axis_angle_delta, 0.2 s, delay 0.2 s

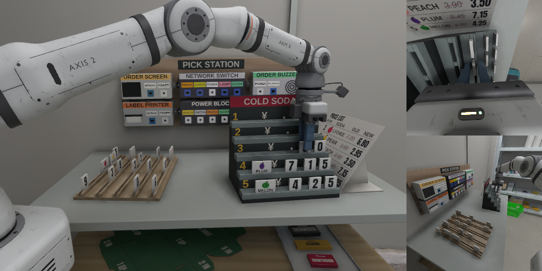R 530 -575 128, 0 0 -100, -97 -25 0, 19. Camera -226 -404 337, 96 15 -24, 15 -99 -1

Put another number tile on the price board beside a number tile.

position: -1.2 1.4 4.4; rotation: 0.01 0.01 1.00 3.5
